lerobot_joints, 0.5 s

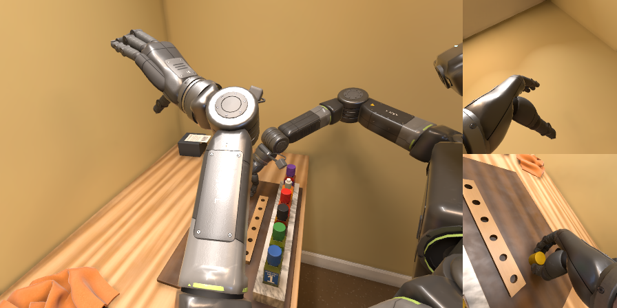R joints 111 25 -111 90 89 -38 17, 571 -3 38, 0 -1 -100, 63 78 0, 24, tips 15 26 125, 24 64 126, 6 66 125, -10 40 66, -21 39 59. L joints 104 59 -55 113 20 -56 60, 604 275 487, 94 0 -34, -34 0 -94, 96, tips 15 12 123, 21 -106 124, 4 -106 125, -13 -107 122, -28 -104 102. Torso joints 173. Camera 199 528 574, 55 -68 -49, -78 -62 -2
{"right_j1.pos": 111.3, "right_j2.pos": 24.8, "right_j3.pos": -110.7, "right_j4.pos": 90.4, "right_j5.pos": 89.2, "right_j6.pos": -38.4, "right_j7.pos": 17.4, "right_grip.pos": 25, "right_thumb_x.pos": 15.0, "right_thumb_y.pos": 26.1, "right_thumb_z.pos": 124.5, "right_index_x.pos": 24.1, "right_index_y.pos": 64.1, "right_index_z.pos": 125.7, "right_middle_x.pos": 6.4, "right_middle_y.pos": 66.2, "right_middle_z.pos": 125.1, "right_ring_x.pos": -9.7, "right_ring_y.pos": 40.1, "right_ring_z.pos": 65.6, "right_little_x.pos": -21.4, "right_little_y.pos": 39.1, "right_little_z.pos": 59.2, "left_j1.pos": 103.5, "left_j2.pos": 58.8, "left_j3.pos": -54.8, "left_j4.pos": 113.0, "left_j5.pos": 19.8, "left_j6.pos": -56.3, "left_j7.pos": 60.5, "left_grip.pos": 100, "left_thumb_x.pos": 15.1, "left_thumb_y.pos": 12.0, "left_thumb_z.pos": 123.1, "left_index_x.pos": 21.1, "left_index_y.pos": -105.7, "left_index_z.pos": 124.2, "left_middle_x.pos": 4.0, "left_middle_y.pos": -106.2, "left_middle_z.pos": 125.3, "left_ring_x.pos": -12.5, "left_ring_y.pos": -106.9, "left_ring_z.pos": 121.6, "left_little_x.pos": -28.1, "left_little_y.pos": -104.4, "left_little_z.pos": 102.2, "t1.pos": 172.6}

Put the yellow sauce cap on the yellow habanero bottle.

{"right_j1.pos": 112.3, "right_j2.pos": 26.5, "right_j3.pos": -106.5, "right_j4.pos": 89.9, "right_j5.pos": 98.2, "right_j6.pos": -42.5, "right_j7.pos": 3.9, "right_grip.pos": 7, "right_thumb_x.pos": 16.1, "right_thumb_y.pos": 40.9, "right_thumb_z.pos": 120.4, "right_index_x.pos": 23.0, "right_index_y.pos": 57.5, "right_index_z.pos": 123.3, "right_middle_x.pos": 6.2, "right_middle_y.pos": 59.4, "right_middle_z.pos": 123.0, "right_ring_x.pos": -9.7, "right_ring_y.pos": 40.4, "right_ring_z.pos": 60.4, "right_little_x.pos": -20.5, "right_little_y.pos": 39.8, "right_little_z.pos": 54.2, "left_j1.pos": 103.6, "left_j2.pos": 58.8, "left_j3.pos": -54.8, "left_j4.pos": 113.0, "left_j5.pos": 19.8, "left_j6.pos": -56.3, "left_j7.pos": 60.4, "left_grip.pos": 100, "left_thumb_x.pos": 15.1, "left_thumb_y.pos": 12.0, "left_thumb_z.pos": 123.1, "left_index_x.pos": 21.1, "left_index_y.pos": -105.7, "left_index_z.pos": 124.2, "left_middle_x.pos": 4.0, "left_middle_y.pos": -106.2, "left_middle_z.pos": 125.3, "left_ring_x.pos": -12.5, "left_ring_y.pos": -106.9, "left_ring_z.pos": 121.5, "left_little_x.pos": -28.1, "left_little_y.pos": -104.4, "left_little_z.pos": 102.2, "t1.pos": 172.4}
